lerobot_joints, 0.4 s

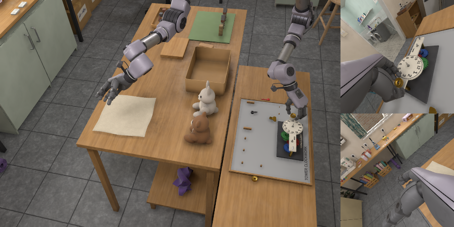R joints 48 -1 53 140 68 -34, 774 -276 354, 87 -8 -49, -31 -86 -40, 96, tips 15 -12 123, 26 105 124, 5 106 125, -16 106 122, -40 102 103. L joints -33 3 100 -40 -60 92, 217 384 91, 2 2 -100, -33 -94 -3, 30, tips 15 -24 124, 22 -69 125, 5 -69 125, -11 -40 66, -27 -37 60. Torso joints 675. Base. Camera 1383 535 1305, -53 -41 -74, -55 83 -6
{"right_j1.pos": 48.0, "right_j2.pos": -1.3, "right_j3.pos": 53.0, "right_j4.pos": 139.7, "right_j5.pos": 68.5, "right_j6.pos": -34.2, "right_grip.pos": 100, "right_thumb_x.pos": 15.0, "right_thumb_y.pos": -12.1, "right_thumb_z.pos": 123.1, "right_index_x.pos": 25.9, "right_index_y.pos": 105.4, "right_index_z.pos": 124.4, "right_middle_x.pos": 5.0, "right_middle_y.pos": 106.3, "right_middle_z.pos": 125.3, "right_ring_x.pos": -16.1, "right_ring_y.pos": 106.2, "right_ring_z.pos": 121.7, "right_little_x.pos": -39.7, "right_little_y.pos": 102.0, "right_little_z.pos": 103.2, "left_j1.pos": -33.3, "left_j2.pos": 3.0, "left_j3.pos": 100.1, "left_j4.pos": -40.1, "left_j5.pos": -60.2, "left_j6.pos": 91.6, "left_grip.pos": 31, "left_thumb_x.pos": 15.2, "left_thumb_y.pos": -24.1, "left_thumb_z.pos": 124.0, "left_index_x.pos": 22.5, "left_index_y.pos": -69.3, "left_index_z.pos": 125.3, "left_middle_x.pos": 5.0, "left_middle_y.pos": -68.8, "left_middle_z.pos": 124.9, "left_ring_x.pos": -11.3, "left_ring_y.pos": -40.4, "left_ring_z.pos": 66.0, "left_little_x.pos": -27.0, "left_little_y.pos": -37.5, "left_little_z.pos": 59.5, "t1.pos": 675.0, "forward.pos": 0.0, "left.pos": 0.0, "turn_left.pos": 0.0}

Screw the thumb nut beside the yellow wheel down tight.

{"right_j1.pos": 48.0, "right_j2.pos": -1.3, "right_j3.pos": 53.0, "right_j4.pos": 139.6, "right_j5.pos": 68.5, "right_j6.pos": -34.2, "right_grip.pos": 100, "right_thumb_x.pos": 15.0, "right_thumb_y.pos": -12.0, "right_thumb_z.pos": 123.1, "right_index_x.pos": 25.9, "right_index_y.pos": 105.4, "right_index_z.pos": 124.4, "right_middle_x.pos": 5.0, "right_middle_y.pos": 106.3, "right_middle_z.pos": 125.3, "right_ring_x.pos": -16.1, "right_ring_y.pos": 106.2, "right_ring_z.pos": 121.8, "right_little_x.pos": -39.7, "right_little_y.pos": 102.0, "right_little_z.pos": 103.2, "left_j1.pos": -17.8, "left_j2.pos": 1.1, "left_j3.pos": 92.5, "left_j4.pos": -31.6, "left_j5.pos": -96.3, "left_j6.pos": 124.1, "left_grip.pos": 31, "left_thumb_x.pos": 14.8, "left_thumb_y.pos": -24.3, "left_thumb_z.pos": 124.0, "left_index_x.pos": 22.3, "left_index_y.pos": -68.7, "left_index_z.pos": 125.2, "left_middle_x.pos": 5.0, "left_middle_y.pos": -68.0, "left_middle_z.pos": 124.8, "left_ring_x.pos": -11.5, "left_ring_y.pos": -40.6, "left_ring_z.pos": 65.4, "left_little_x.pos": -27.1, "left_little_y.pos": -37.9, "left_little_z.pos": 59.2, "t1.pos": 675.0, "forward.pos": 0.2, "left.pos": -0.1, "turn_left.pos": 0.0}
